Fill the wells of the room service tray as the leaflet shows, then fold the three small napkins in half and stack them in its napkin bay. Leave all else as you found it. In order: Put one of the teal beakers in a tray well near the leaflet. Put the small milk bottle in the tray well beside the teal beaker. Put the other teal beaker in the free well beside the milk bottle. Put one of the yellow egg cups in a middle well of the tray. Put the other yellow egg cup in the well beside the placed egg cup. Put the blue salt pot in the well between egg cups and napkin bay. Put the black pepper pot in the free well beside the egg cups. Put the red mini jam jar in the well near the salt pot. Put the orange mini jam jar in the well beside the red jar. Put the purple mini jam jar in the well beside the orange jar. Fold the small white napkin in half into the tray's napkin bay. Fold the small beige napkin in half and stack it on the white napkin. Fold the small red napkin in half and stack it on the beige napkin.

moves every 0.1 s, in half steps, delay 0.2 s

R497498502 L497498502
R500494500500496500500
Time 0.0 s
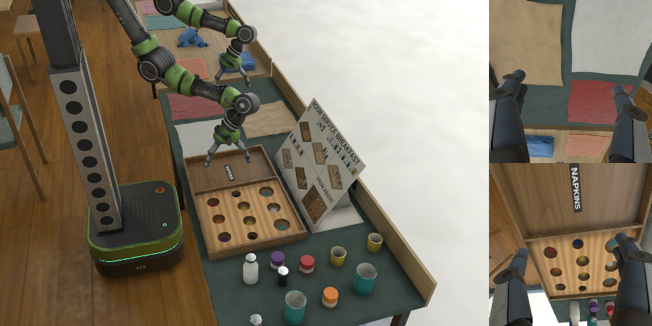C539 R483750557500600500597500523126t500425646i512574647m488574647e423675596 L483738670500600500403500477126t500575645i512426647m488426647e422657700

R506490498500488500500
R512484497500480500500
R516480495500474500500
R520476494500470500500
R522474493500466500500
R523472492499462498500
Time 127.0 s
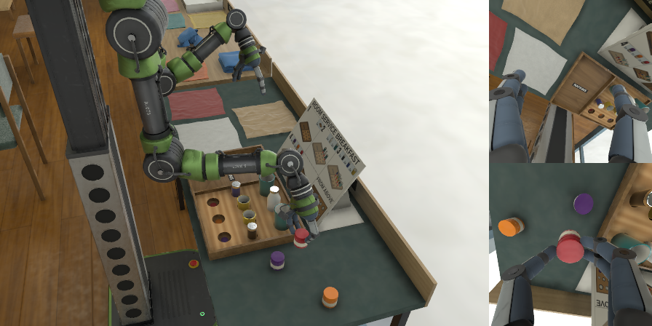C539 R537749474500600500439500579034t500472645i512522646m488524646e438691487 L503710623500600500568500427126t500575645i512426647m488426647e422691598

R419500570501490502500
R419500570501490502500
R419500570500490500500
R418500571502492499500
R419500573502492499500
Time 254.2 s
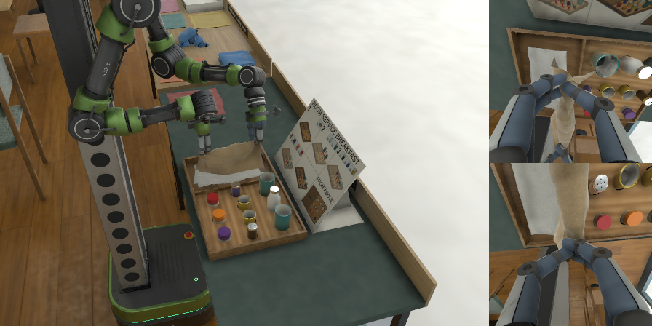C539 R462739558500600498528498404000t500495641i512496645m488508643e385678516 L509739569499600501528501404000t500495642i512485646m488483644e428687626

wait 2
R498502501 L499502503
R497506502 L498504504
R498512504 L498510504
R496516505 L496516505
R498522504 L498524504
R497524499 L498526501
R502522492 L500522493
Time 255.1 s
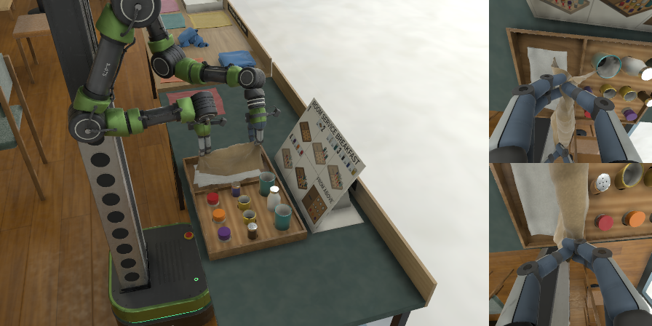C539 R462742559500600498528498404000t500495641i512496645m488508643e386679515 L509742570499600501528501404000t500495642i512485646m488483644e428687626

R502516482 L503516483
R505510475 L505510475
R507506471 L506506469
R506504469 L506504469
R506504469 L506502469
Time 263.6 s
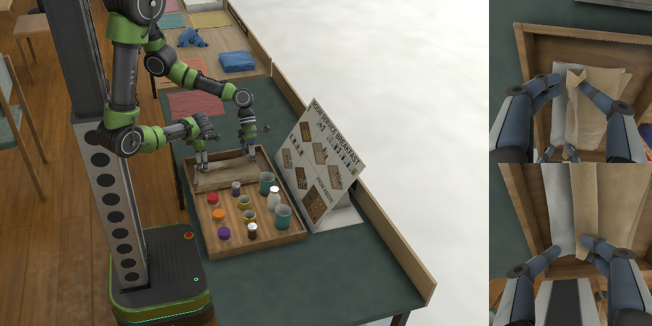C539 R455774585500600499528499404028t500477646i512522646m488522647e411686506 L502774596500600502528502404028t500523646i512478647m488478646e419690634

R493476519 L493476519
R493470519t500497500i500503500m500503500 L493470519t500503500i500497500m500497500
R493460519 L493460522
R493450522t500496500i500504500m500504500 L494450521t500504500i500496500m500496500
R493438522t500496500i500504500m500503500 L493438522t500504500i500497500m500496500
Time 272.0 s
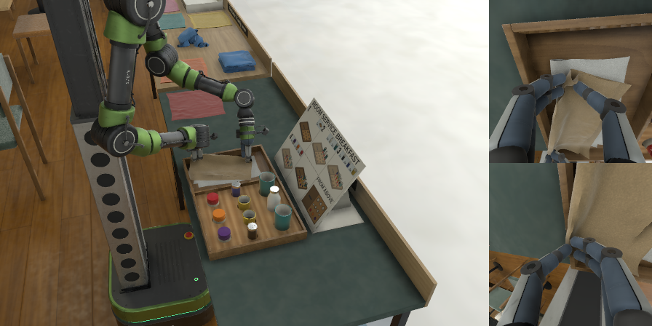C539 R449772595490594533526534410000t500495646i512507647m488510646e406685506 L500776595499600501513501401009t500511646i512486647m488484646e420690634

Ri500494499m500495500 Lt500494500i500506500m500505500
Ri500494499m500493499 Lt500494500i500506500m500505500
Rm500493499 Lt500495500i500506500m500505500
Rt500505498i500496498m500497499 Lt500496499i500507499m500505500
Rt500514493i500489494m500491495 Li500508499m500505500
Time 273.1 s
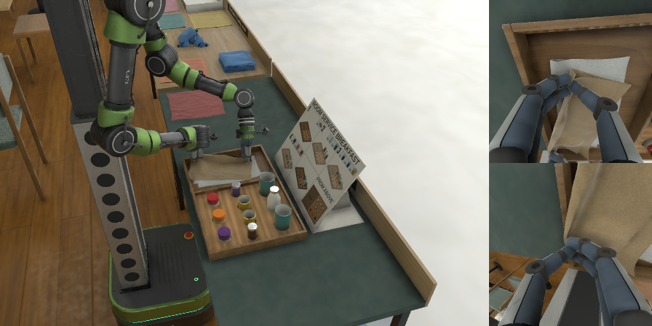C539 R449772594490594533526534410000t500500644i512503647m488503646e406685506 L500776595499600501513501401000t500505647i512493648m488494647e420690634

Lt500474484i500522489m500519489
R498500501 Lt500474484
R501500497 L501498502500498500500m500519490
R504500495
R506500491 L504498502500496500500
R507500488t500520487 L507498503500494500500
R509500484 L509498503500492500500
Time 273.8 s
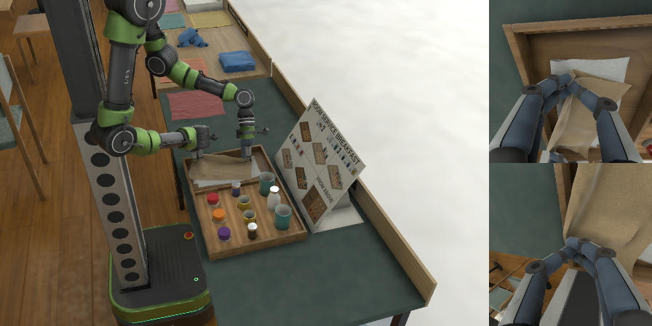C539 R450772594490594533526534410000t500500644i512502647m488503646e405685507 L501776595499600501514501401000t500504646i512493648m488495647e421690634

R509500484497500499500 L511498505502490499500
R511500483496500498500 L511498505502490499500
R511502483493500497500 L511498505499490498500
R509502484493500497500 L511498505499490498500
R510502486492500498500 L511498505500492500500
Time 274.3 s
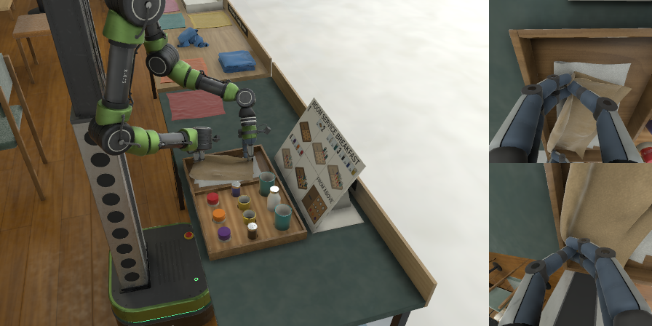C539 R452772591491594532526533409000t500500644i512502647m488503646e403684508 L503775596499600502520502402000t500504646i512493648m488495647e421690634

R510502486491500497500 L508498504500494500500
R512500485491500497500t500494501i500502500m500501501 L507498503500496500500
R511502483491500497500 L504498502500496500500
R509502484491500497500t500496501i500502500 L504498502500496500500
R507502486492500498500t500503498i500498498m500497498 L502498503500496500500
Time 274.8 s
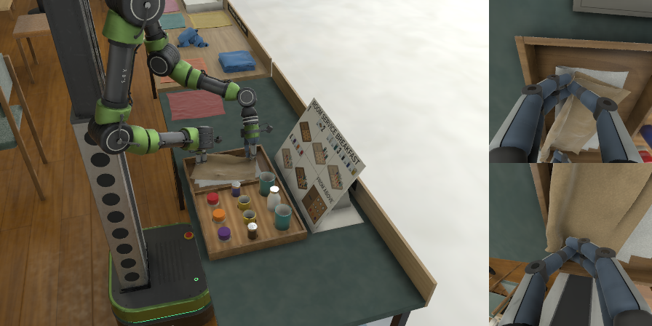C539 R455773588492596526526527407000t500497645i512503647m488503646e403685509 L505775596499600501524501403000t500504646i512493648m488495647e423689634

R508502487492500498500t500505498i500497498m500496498 L502500503500496500500
R508500490493500497500t500502499i500498499m500498499
R506500494t500501500i500499500m500499500 L501500502
R502500496t500500499i500500501
Rt500499500i500501500m500499500
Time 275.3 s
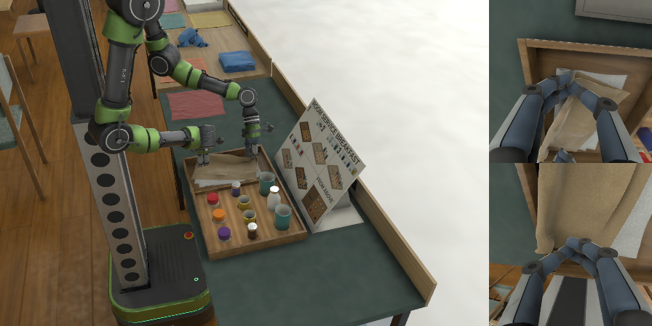C539 R457773585494598521527522406000t500496645i512503646m488503646e403685510 L506775597499600501527501404000t500504646i512493648m488495647e423689634

Rm500500499 L498498501
Rt500501500i500500499m500499500
Ri500499499m500499499
Rt500502499
Rt500501499i500499500
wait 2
R498498501
R498496501
R498492501t500499500i500501500m500501500
R500488500t500497500i500503500m500503500
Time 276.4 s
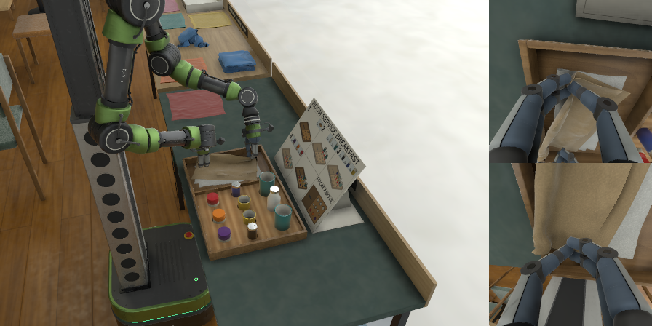C539 R457773584494598520527521406000t500496644i512503646m488503646e402685510 L506775597499600501527501404000t500504646i512493648m488495647e423689634

R500486500t500490501i500510501m500509501
R500484500i500510501m500509501
R498484501t500494501i500506501m500506501
R498484501t500495500i500506500m500506500
R500484500t500497500i500503500m500504500
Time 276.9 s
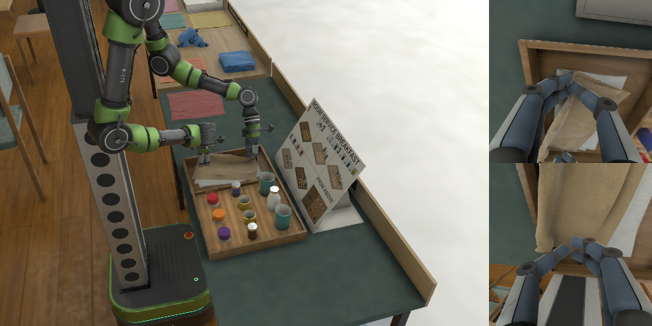C539 R457771584494598520527521406007t500487645i512512647m488511647e402684510 L506775597499600501527501404000t500504646i512493648m488495647e423689634

R500484500t500495500i500505500m500505500
R499484503m500504500
R499484506
R498486508498502501500t500496500i500504500m500504500
R498490511
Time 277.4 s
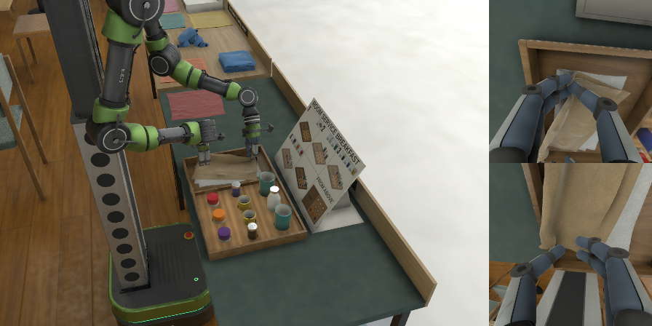C539 R458768584494598520527521406019t500482645i512517647m488517647e401684509 L506775597499600501527501404000t500504646i512493648m488495647e423689634

R497494514497502499500t500495500i500505500m500505500
R498496516499502498500t500497500
R497498517499504498500
R496498515t500497500i500503500m500503500
R496500515
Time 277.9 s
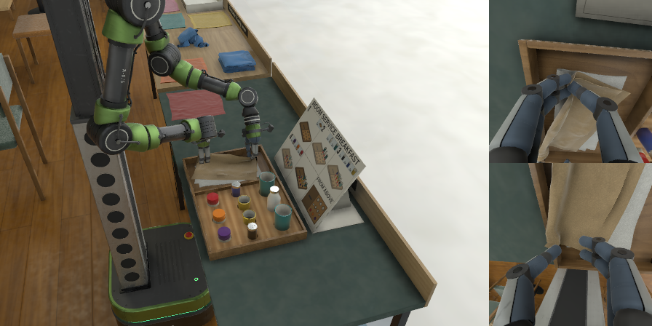C539 R457766587495598519526520405029t500476645i512522647m488522647e403684508 L506775597499600501527501404000t500504646i512493648m488495647e423689634

R496500515499502498500
R497500517499504498500t500497500i500504500m500503500
R497498517m500503500
R496498515498504501500t500496500i500505500m500505500
R496498515
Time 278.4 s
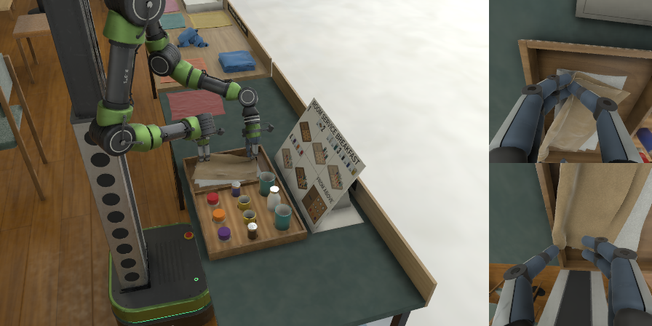C539 R457766590496598519523519405037t500472645i512527647m488526647e405685507 L506775597499600501527501404000t500504646i512493648m488495647e423689634

R494500516498502501500
R497500517499502498500t500497500i500503500m500503500
R497500517499504498500t500497500
R496500515t500499500i500501500m500501500
R496502512497504499500t500498500i500502500m500502500
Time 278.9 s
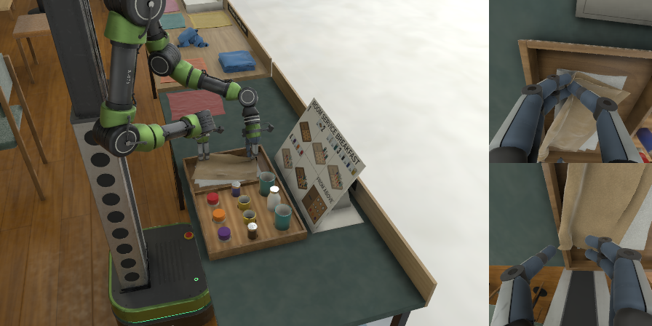C539 R457766593496598518522518404045t500469645i512531647m488531647e408685506 L506775597499600501527501404000t500504646i512493648m488495647e423689634

R495508511
R497512507
R498514504497500499500
R497514502
R498514501497500499500
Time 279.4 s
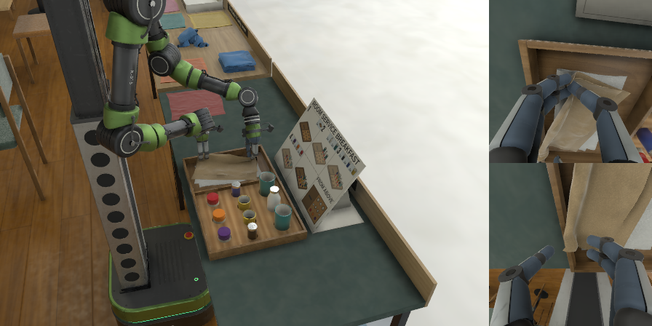C539 R456768595496599516520517403049t500466645i512533647m488533647e410686507 L506775597499600501527501404000t500504646i512493648m488495647e423689634

R498514501
R498514501
R499514498499500498500
R499514496497500499500
R500512493
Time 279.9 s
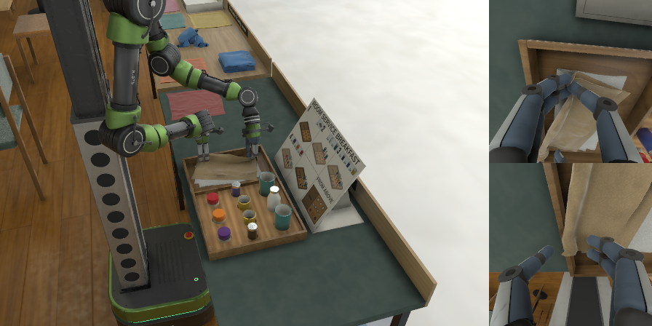C539 R456771595497599515520515403050t500466645i512533647m488533647e411686507 L506775597499600501527501404000t500504646i512493648m488495647e423689634

R501508490
R501504490499500498500
R501502487
R503500486
R502500484
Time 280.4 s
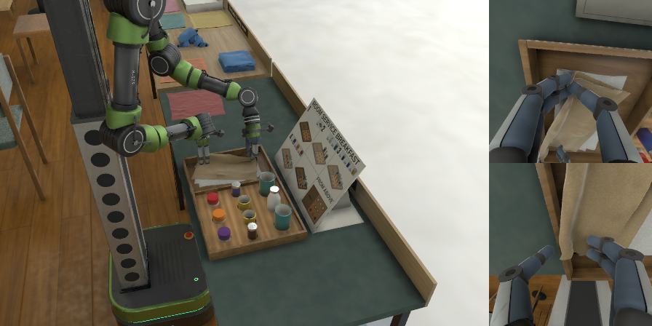C539 R457773594497599514520514403050t500466645i512533647m488533647e411686508 L506775597499600501527501404000t500504646i512493648m488495647e423689634

R502500484
R502500484
R502500484
R503500486
R503500486
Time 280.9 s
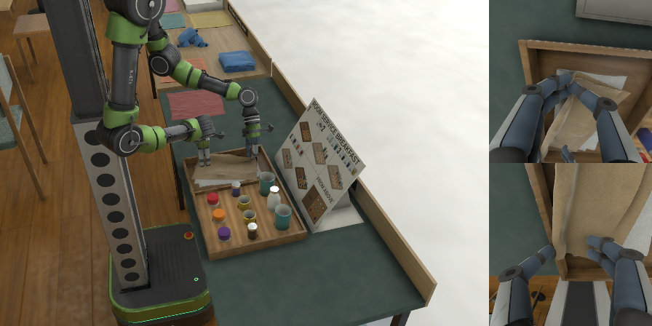C539 R458773591497599514520514403050t500466645i512533647m488533647e409686508 L506775597499600501527501404000t500504646i512493648m488495647e423689634

R503500486
R502502484
R500504486497500499500
R501506487
R502508489
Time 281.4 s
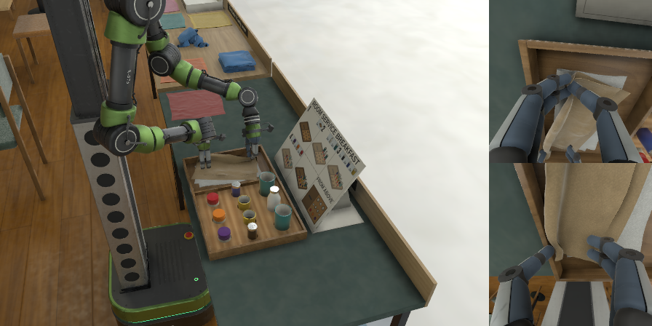C539 R458773588497599514520514403050t500466645i512533647m488533647e407685508 L506775597499600501527501404000t500504646i512493648m488495647e423689634

R502508489497500499500
R501508490497500499500
R502506492496500498500
R500506493
R499504496497500499500
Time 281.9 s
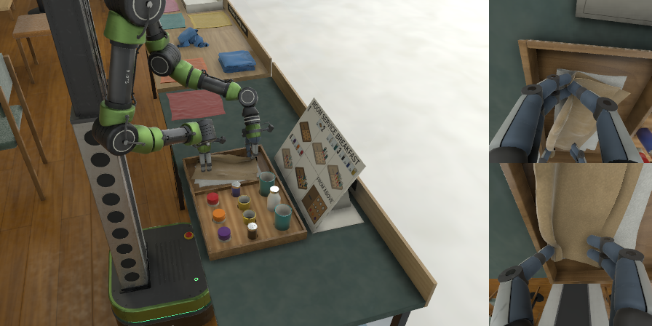C539 R459775585498599512520512403050t500466645i512533647m488533647e406685509 L506775597499600501527501404000t500504646i512493648m488495647e423689634

hold
hold
hold
R498500501496500498500
R498502501492500498500
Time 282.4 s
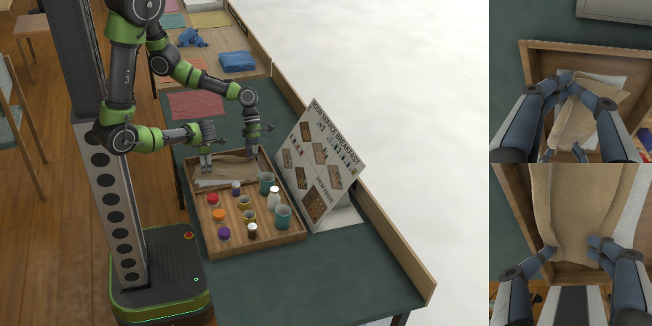C539 R459775584498599510520511403050t500466645i512533647m488533647e406685509 L506775597499600501527501404000t500504646i512493648m488495647e423689634

R498502501489500498500
R498504501489500498500t500504500i500495500m500495500
R498502504492500498500t500505500i500494500
R496502505t500505500m500495500
R496500505t500505500i500494500m500494500
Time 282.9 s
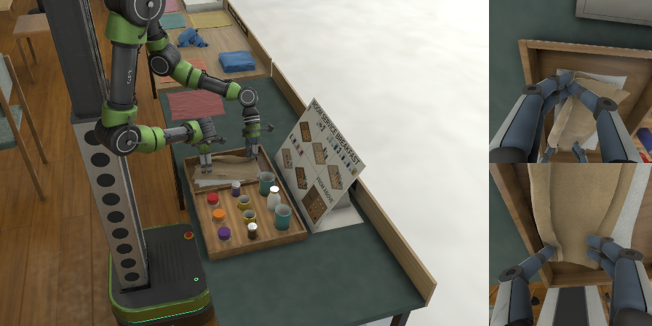C539 R459776584499600504520504402044t500469645i512530647m488530647e408686508 L506775597499600501527501404000t500504646i512493648m488495647e423689634

R494500506t500505500i500494500m500495500
Rt500505500i500494500m500495500
R496500508t500505500i500494500m500494500
Rt500505500i500494500m500494500
R497500507t500505500i500494500m500494500
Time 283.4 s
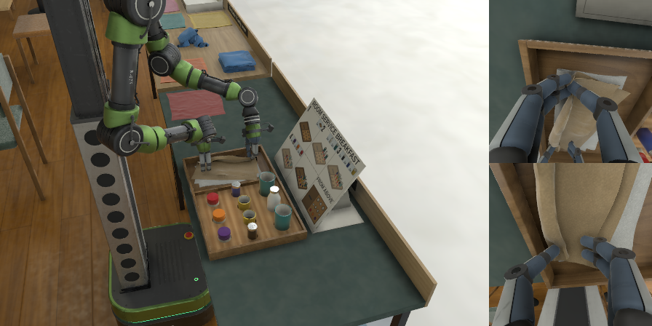C539 R459776586499600503520504402029t500476645i512521647m488523647e410686508 L506775597499600501527501404000t500504646i512493648m488495647e423689634

R497498507t500505500i500494499m500494500
R497498507t500505500i500494499m500494500
R497498507t500505500i500494500m500494500
R496500505t500505500i500495500m500494500
R494500506t500505500i500495500m500494500
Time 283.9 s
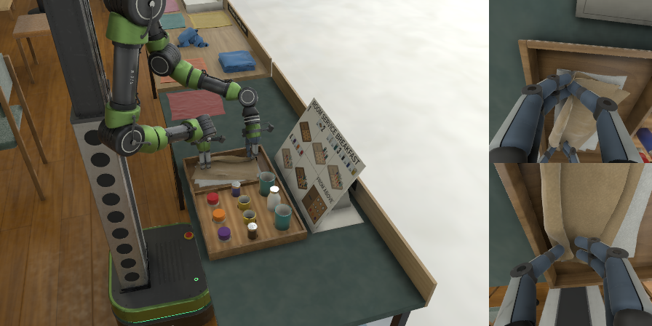C539 R459776587499600503520504402011t500484645i512512647m488513647e411686508 L506775597499600501527501404000t500504646i512493648m488495647e423689634

R494500506t500505500i500494500m500494500
Rt500505500i500495500m500494500
R496500505t500505500i500495500m500494500
Rt500505500i500494500m500494500
Rt500505500i500494500m500494500
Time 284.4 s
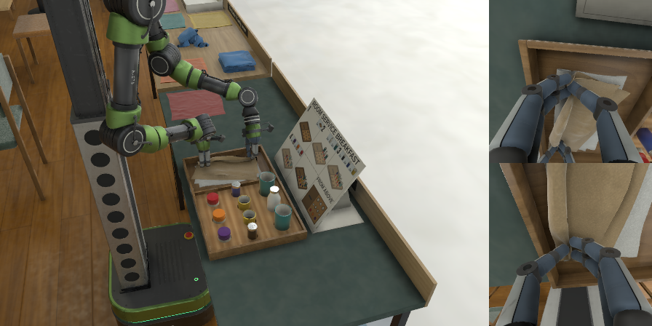C539 R458776588499600503520504402000t500491646i512506647m488505647e411687508 L506775597499600501527501404000t500504646i512493648m488495647e423689634

Rt500506500m500495499
Rt500507497i500494497m500493497
Rt500517492i500486493m500486493
Rt500524486i500479489m500480489
Rt500527484i500478488m500478487
Rm500478488
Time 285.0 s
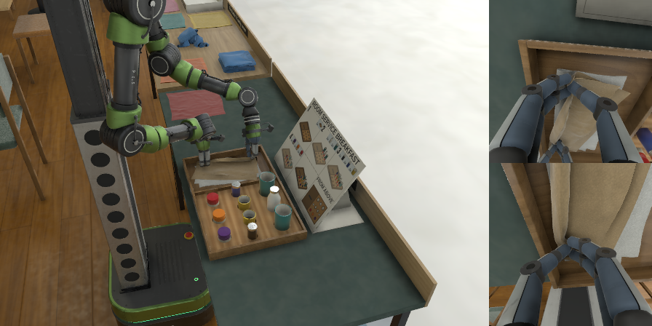C539 R458776588499600504520504402000t500492647i512503647m488504648e411687508 L506775597499600501527501404000t500504646i512493648m488495647e423689634

Rt500526485
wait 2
R499496498 L499496498
R499494496 L501494497
R500488493 L501490494
R501486490 L501488494
R501482487 L502486492
R501482487 L502486492
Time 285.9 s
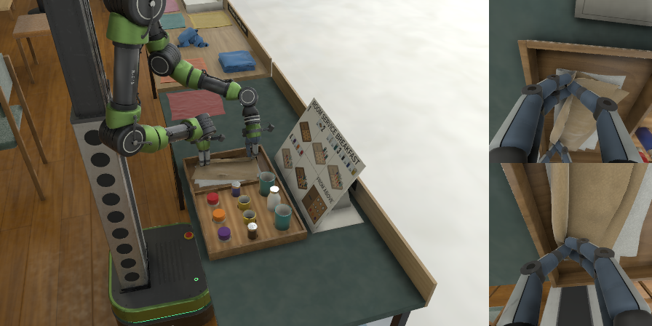C539 R458775587499600503520504402000t500493646i512501647m488504648e410686508 L506774597499600501527501404000t500504646i512493648m488495647e423689633

R501482487 L502484492
R501484487i500482490 L502484492
R501484490 L502486492
R499488491 L501490494
hold
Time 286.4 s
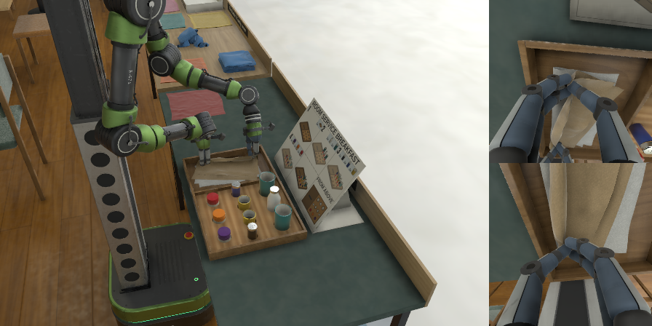C539 R459772585499600504520504402000t500493646i512501647m488504648e408685507 L507772595499600501527501404000t500504646i512493648m488495647e423689633

L499496498
hold
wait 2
R499496498 L497496499
R498492497 L499492498
R498486494499498498500 L498486494
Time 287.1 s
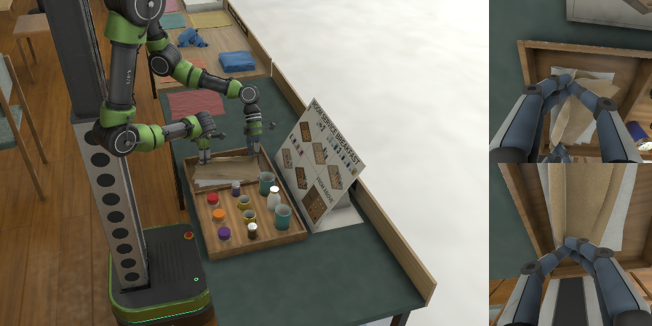C539 R459771584499600504520504402000t500493646i512501647m488504648e407685507 L507771594499600501527501404000t500504646i512493648m488495647e423689633

R498480489497496499500 L499480491
R498472487497494499500 L498474487
R499468484494494499500 L500468486
R499466481494494499500 L499466484
R499466481494494499500 L499464484
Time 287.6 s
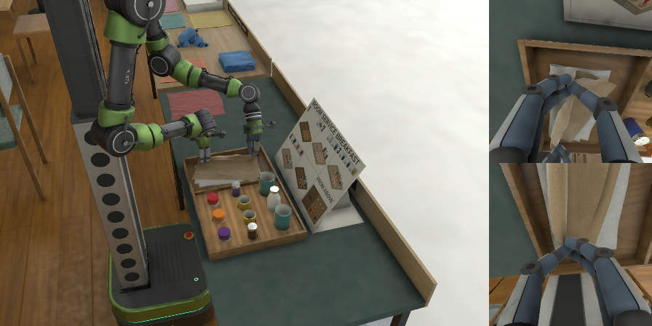C539 R459767582499600502522503403000t500493646i512501647m488504648e405684506 L507767593499600501527501404000t500504646i512493648m488495647e423689633

R501464483497494499500 L501464483
R501464483497494499500 L501464483500498500500
R499466481497496499500 L501464483
R500466478497496499500 L499464481
R500468478 L501466480
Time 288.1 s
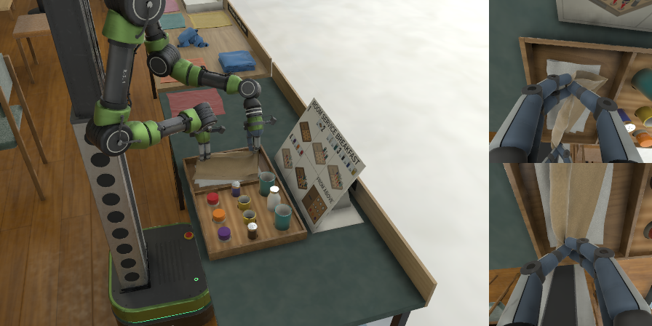C539 R460760578500600500526500403000t500493646i512500647m488504648e402683505 L508761589499600501527501404000t500504646i512493648m488495647e423689632

R502468477 L501466480
R502468477 L501468480
R502468477 L502468482
R503468476 L502470482
R503468476 L502470482
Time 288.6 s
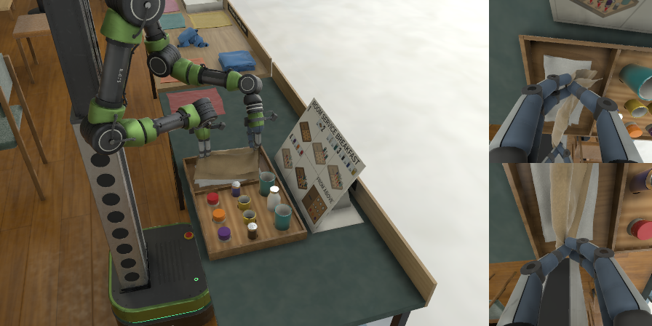C539 R460754574500600499527499404000t500493646i512500647m488504648e397682506 L508754585499600501528502404000t500504646i512493648m488495647e423689631

R503470476 L503468479
R502470474 L502468477
R501472473 L502468474
R503474472 L502470474
R504476471 L502474474
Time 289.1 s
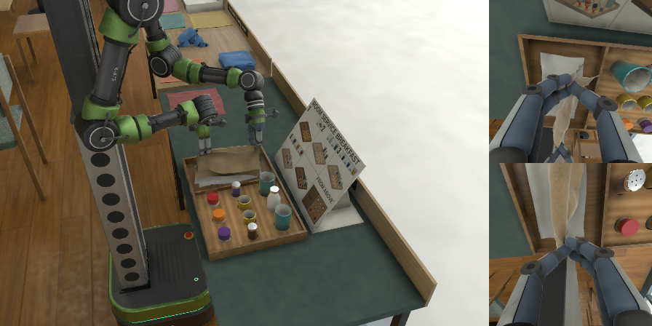C539 R461748569500600499527499404000t500493646i512500647m488504648e392680508 L509748581499600501528501404000t500504646i512493648m488495647e425689630

R504476471 L502476477
R503478472 L501480480
R502482477 L501482483
R499488484 L501488487
R501492490 L500492493
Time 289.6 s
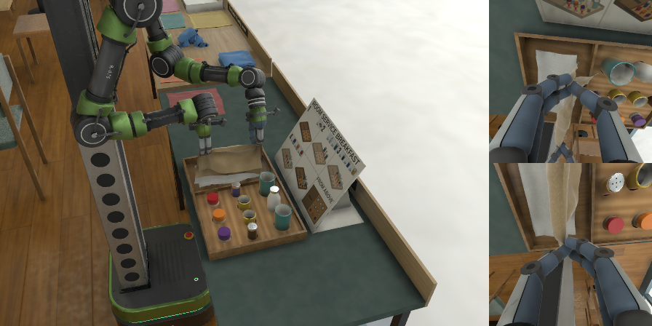C539 R462743563500600499527499404000t500493646i512500647m488504648e388679513 L510743576499600501528502404000t500504646i512493648m488495647e427688628

R499494496
hold
hold
L498498501
hold
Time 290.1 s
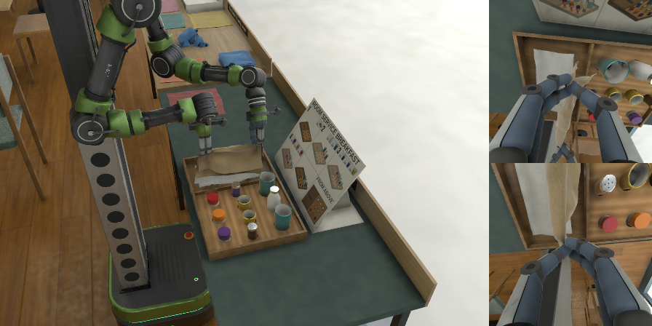C539 R463742561500600499528499404000t500493646i512500647m488504648e387679514 L510742575499600501528502404000t500504646i512493648m488495647e427688628

hold
hold
hold
R499500496500498500500
R501502490500496500500 L497500499499496498500
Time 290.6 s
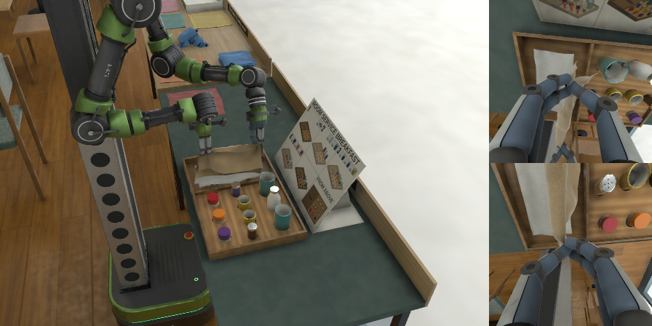C539 R463742561500600499528499404000t500493646i512500647m488504648e387679514 L510742575499600501528502404000t500504646i512493648m488495647e427688628

R503502483500492500500 L499500498499494498500
R504504478499488498500 L499502498500492500500
R505504475499486498500 L499502498500490500500
R506506472500484500500 L497504499500488500500
R507506474500484500500 L498506497500486500500
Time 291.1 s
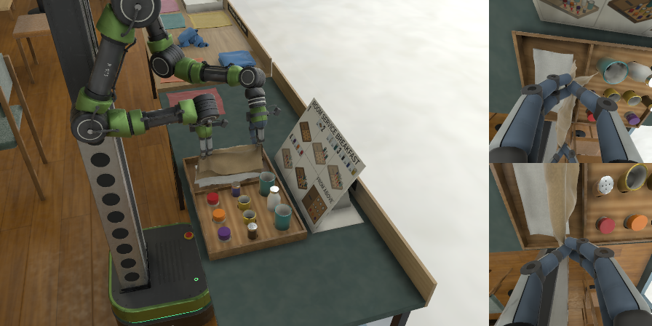C539 R464742558500600499532499405000t500493646i512500647m488504648e386680518 L510742574499600501531501405000t500504646i512493648m488495647e427688628

R507508474500486500500 L498508497500482500500
R504514478500488500500 L498514497502482499500
R504518481500490500500 L498518497502486499500
R503518486500492500500 L498520497502490499500
R501516490 L498516497
